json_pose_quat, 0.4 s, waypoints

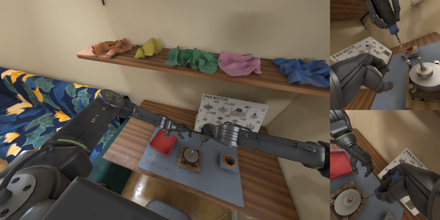R 482 -64 249, -2 7 -100, 97 25 0, 21, tips 13 19 104, 20 52 105, 6 53 105, -9 36 47, -18 35 43. L 520 21 141, -3 -42 -91, -52 78 -35, 26, tips 12 -20 104, 20 -59 106, 5 -58 105, -8 -34 55, -18 -33 50. Base. Camera 131 27 753, 66 23 -71, 33 -94 0
{"right": {"position": [0.482, -0.064, 0.249], "rotation": [0.029, -0.612, -0.790, -0.021], "gripper": 0.021, "thumb": [0.013, 0.019, 0.104], "index": [0.020, 0.052, 0.105], "middle": [0.006, 0.053, 0.105], "ring": [-0.009, 0.036, 0.047], "little": [-0.018, 0.035, 0.043]}, "left": {"position": [0.520, 0.021, 0.141], "rotation": [0.074, 0.260, -0.941, 0.205], "gripper": 0.026, "thumb": [0.012, -0.020, 0.104], "index": [0.020, -0.059, 0.106], "middle": [0.005, -0.058, 0.105], "ring": [-0.008, -0.034, 0.055], "little": [-0.018, -0.033, 0.050]}, "base": [0.000, 0.000, 0.000]}

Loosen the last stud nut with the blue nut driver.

{"right": {"position": [0.480, -0.064, 0.243], "rotation": [0.031, -0.558, -0.829, -0.019], "gripper": 0.005, "thumb": [0.013, 0.032, 0.101], "index": [0.019, 0.050, 0.104], "middle": [0.005, 0.045, 0.102], "ring": [-0.009, 0.035, 0.047]}, "left": {"index": [0.020, -0.059, 0.105], "middle": [0.005, -0.059, 0.105], "ring": [-0.008, -0.034, 0.056], "little": [-0.018, -0.033, 0.049]}}
